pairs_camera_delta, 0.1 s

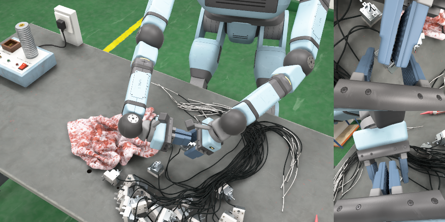R 58 85 1204, 96 23 14, -10 77 -63, 5. L 76 110 1240, -67 45 60, 4 -78 63, 53. Camera 1041, -4 -71 -70

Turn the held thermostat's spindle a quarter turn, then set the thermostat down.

R: position x=+0 y=+0 z=+0 rotation rx=+0.1 ry=+0.9 rz=+1.2 grip=-5 | L: position x=+0 y=-1 z=+0 rotation rx=+0.0 ry=-0.2 rz=-0.1 grip=-10
